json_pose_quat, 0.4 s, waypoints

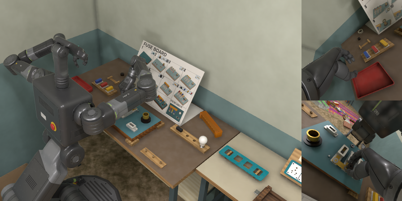R 428 15 92, 0 0 -100, -99 -12 0, 18, tips 15 31 124, 23 64 125, 6 63 125, -10 43 56, -22 42 51. L 363 407 172, 0 0 -100, -100 0 0, 32, tips 15 -23 124, 24 -70 125, 7 -70 125, -10 -40 66, -21 -39 59. Base. Camera -507 -1193 1272, 53 58 -62, 74 -67 1
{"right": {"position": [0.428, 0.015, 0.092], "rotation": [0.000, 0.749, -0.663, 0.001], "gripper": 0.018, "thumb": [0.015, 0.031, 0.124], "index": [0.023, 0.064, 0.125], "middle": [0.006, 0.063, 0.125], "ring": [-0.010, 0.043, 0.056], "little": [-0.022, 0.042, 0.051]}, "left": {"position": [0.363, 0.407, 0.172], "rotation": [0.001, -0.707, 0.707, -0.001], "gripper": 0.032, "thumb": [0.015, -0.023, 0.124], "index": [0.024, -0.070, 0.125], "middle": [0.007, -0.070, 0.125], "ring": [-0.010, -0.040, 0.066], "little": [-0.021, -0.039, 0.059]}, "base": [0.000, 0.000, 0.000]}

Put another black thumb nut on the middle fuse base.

{"right": {"position": [0.427, 0.013, 0.092], "gripper": 0.003, "thumb": [0.017, 0.045, 0.120], "index": [0.022, 0.057, 0.123], "middle": [0.006, 0.057, 0.122]}}
